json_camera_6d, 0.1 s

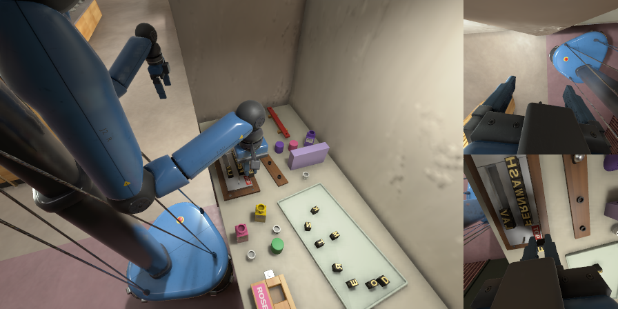R 61 50 689, 6 67 74, 96 -23 13, 17. L -297 -290 925, 6 65 76, 1 76 -65, 94. Base. Camera 629, -6 -66 -75
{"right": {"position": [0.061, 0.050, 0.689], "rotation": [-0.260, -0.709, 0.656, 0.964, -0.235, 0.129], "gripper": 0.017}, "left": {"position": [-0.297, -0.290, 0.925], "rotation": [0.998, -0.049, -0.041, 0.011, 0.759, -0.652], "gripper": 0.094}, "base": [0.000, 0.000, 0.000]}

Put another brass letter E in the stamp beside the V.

{"right": {"position": [0.015, 0.023, 0.718], "rotation": [-0.261, -0.715, 0.649, 0.964, -0.231, 0.132], "gripper": 0.000}, "left": {"position": [-0.296, -0.290, 0.925], "rotation": [0.998, -0.049, -0.041, 0.011, 0.758, -0.652], "gripper": 0.094}, "base": [0.000, 0.000, 0.000]}
